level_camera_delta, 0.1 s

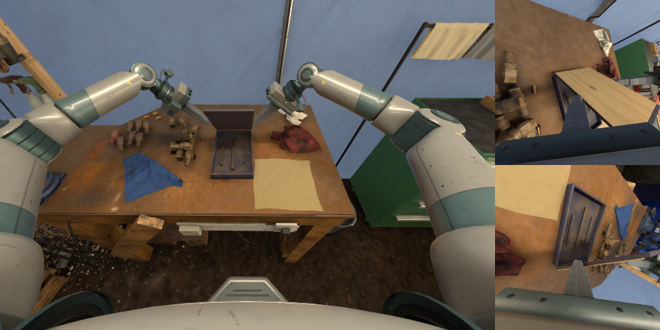R 38 436 606, -64 76 13, -77 -63 -12, 0. L -171 437 605, 63 76 15, 77 -63 -10, 0. Base. Head 0 50. Camera 640, 0 77 64, 100 0 0

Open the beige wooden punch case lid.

R493488516505500502500 L508488517504501497500 B500500500 E501500
